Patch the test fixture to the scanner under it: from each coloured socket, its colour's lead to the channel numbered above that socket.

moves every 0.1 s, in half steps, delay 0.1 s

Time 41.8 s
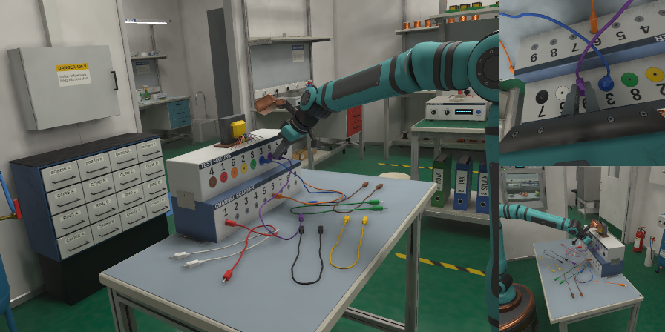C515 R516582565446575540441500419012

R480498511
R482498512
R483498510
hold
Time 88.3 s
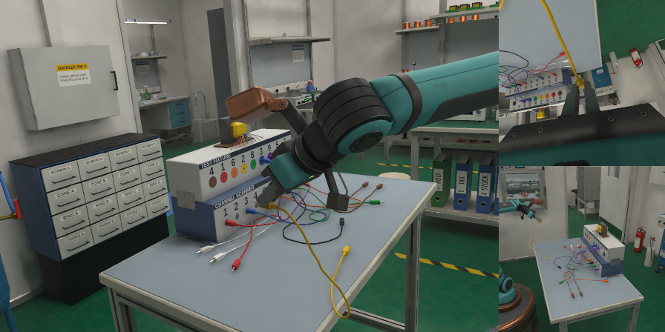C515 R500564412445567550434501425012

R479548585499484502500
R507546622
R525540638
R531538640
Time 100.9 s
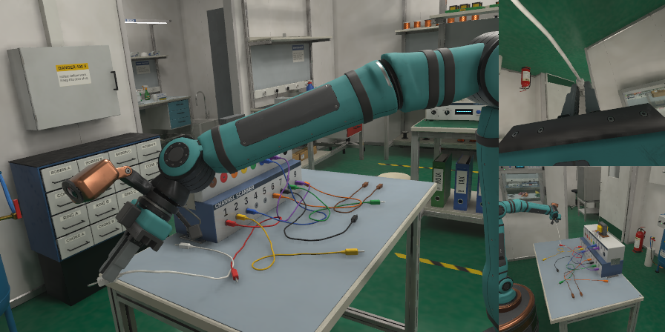C515 R433586397438568461553500415012

R560404408499520502500
R563414422499518502500
R555432443499514502500
R543452460499510502500
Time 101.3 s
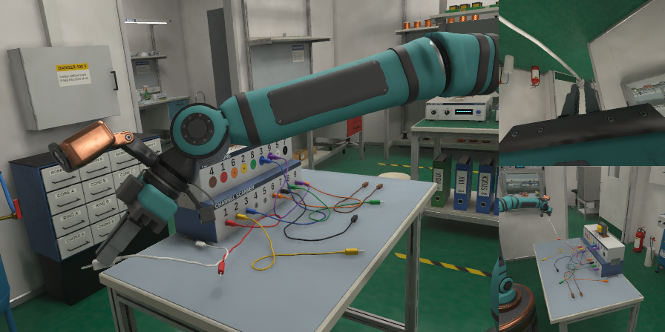C515 R442567378432567471540500408012

R525472478500506500500
hold
hold
hold
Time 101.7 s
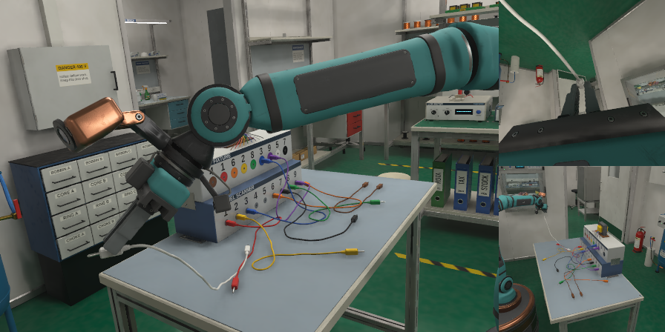C515 R448561373431567474535500406012

hold
hold
hold
R506498499
hold
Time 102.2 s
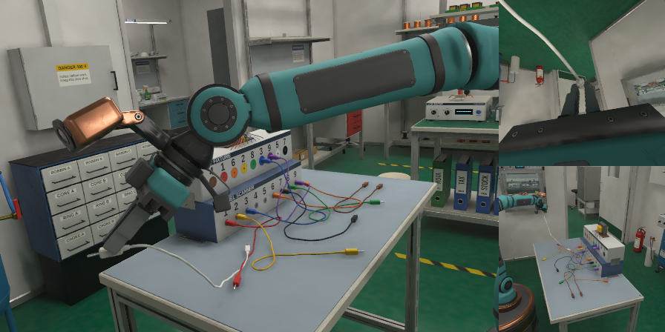C515 R448561373431567474535500406012

hold
R504496501
hold
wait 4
R517476490500504500500
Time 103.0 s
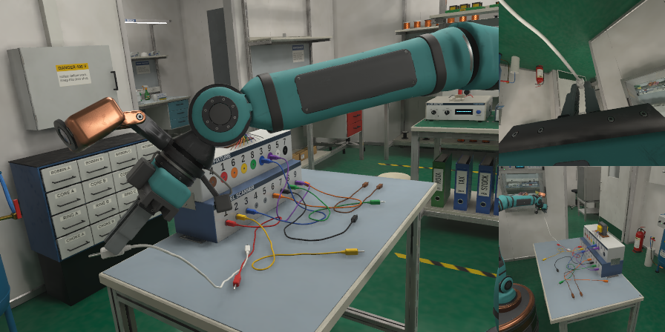C515 R448561373431567474535500407012

R534452483500508500500
R559420476500512500500
R577398478500516500500
R588382486500520500500
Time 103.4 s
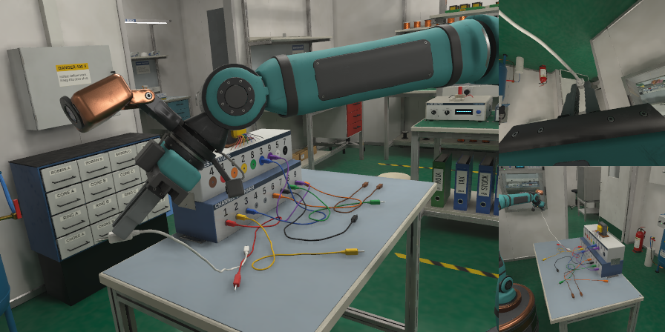C515 R454552370430568477531500405012

R595376501500522500500
R595376518500524500500
R596380534500524500500
R596384548500524500500
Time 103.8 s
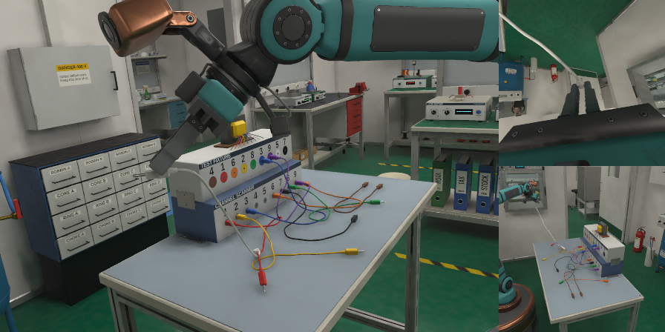C515 R471531370427567487517500402012

R595386560500524500500
R592390570500524500500
R587396578502524501500
R581406579502522501500
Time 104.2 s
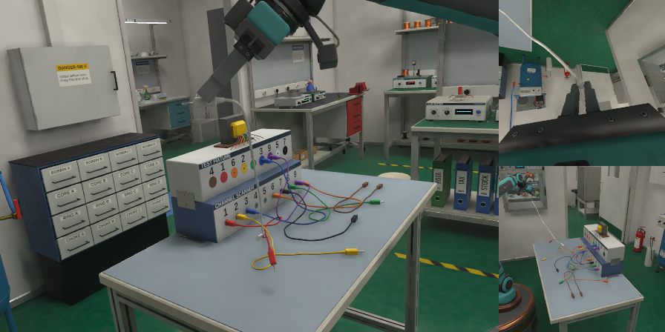C515 R485513379426567496505500400012

R573418576502520501500
R558436563500516500500
R540454548501512498500
R522474525
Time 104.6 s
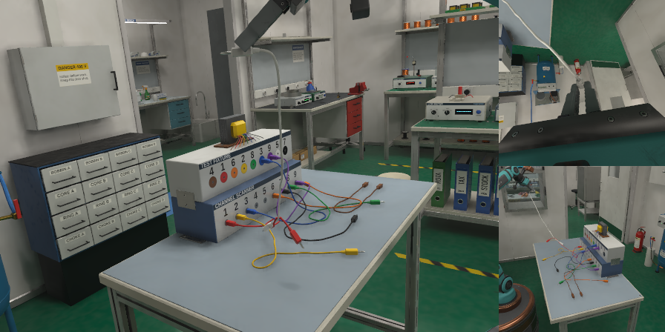C515 R499497394426567506491499400012

hold
hold
R501498498
hold
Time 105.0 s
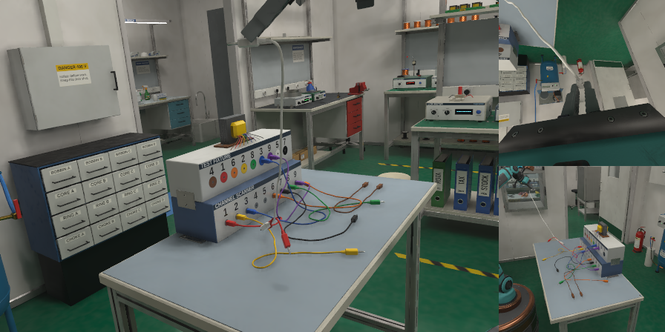C515 R501495397427567508489500401012

hold
hold
hold
R502498497
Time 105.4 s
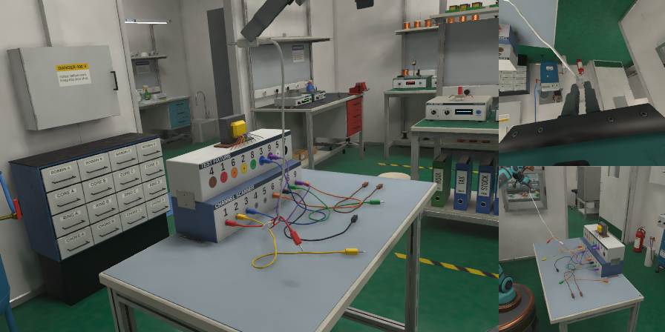C515 R501495397427567508489500401012

hold
hold
hold
hold
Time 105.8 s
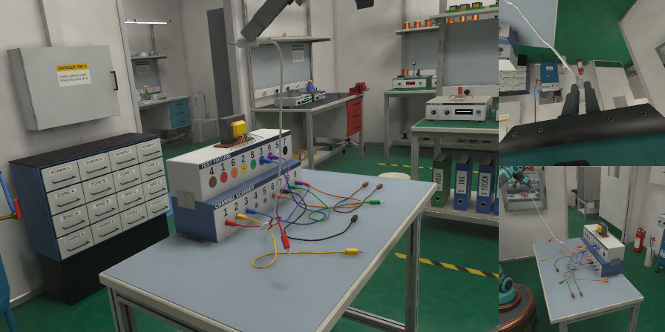C515 R501495396427567508489500401012

hold
hold
hold
hold
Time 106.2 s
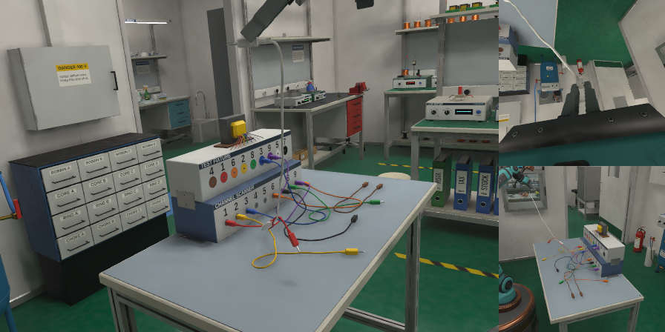C515 R501495396427567508489500401012

hold
hold
hold
hold
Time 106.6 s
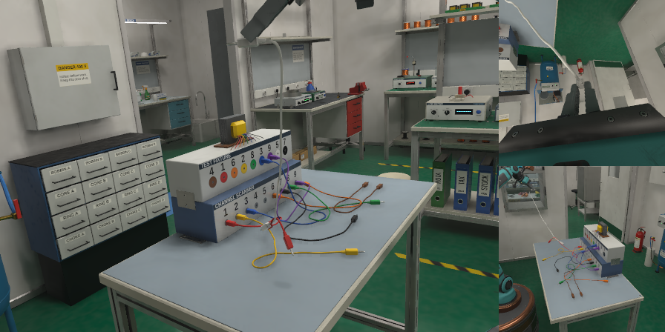C515 R501495396427567508489500401012

hold
hold
hold
hold
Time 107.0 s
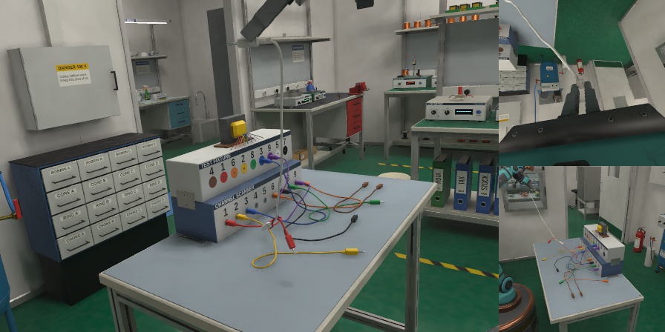C515 R501495396427567508489500401012

hold
hold
hold
hold
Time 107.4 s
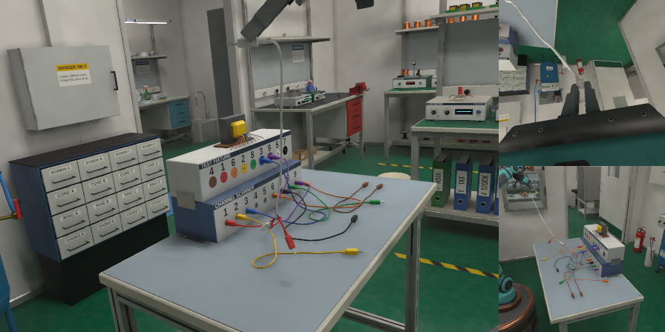C515 R501495396427567508489500401012

R494502484
R485504470
R474508450
R466512437
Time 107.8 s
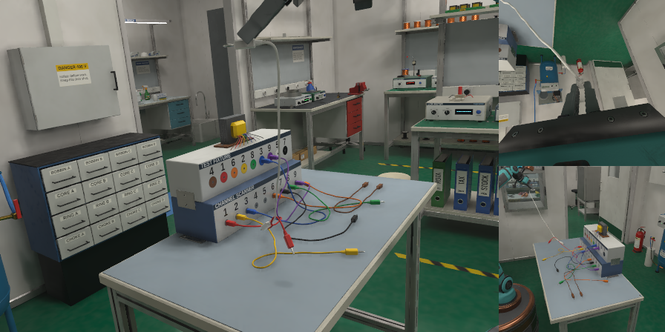C515 R499496393427567508489500401012

R462514426
R458516421
R458516421
R459518420499500502500
